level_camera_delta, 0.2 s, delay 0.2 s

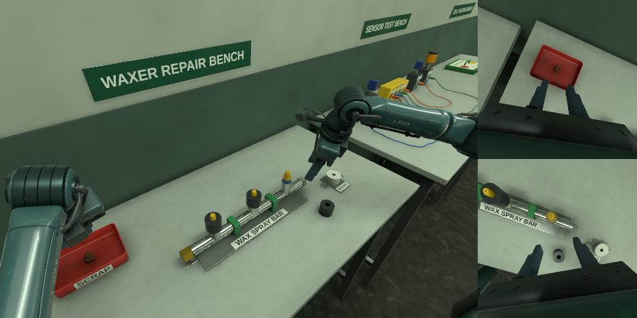R 197 415 516, -19 96 19, 33 -12 94, 60. L -327 404 292, -35 89 30, 66 1 75, 36. Base. Camera 1419, 0 60 80, 100 1 0

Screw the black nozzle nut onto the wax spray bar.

R543506484493445480500 L499500500500500500500 B500500500
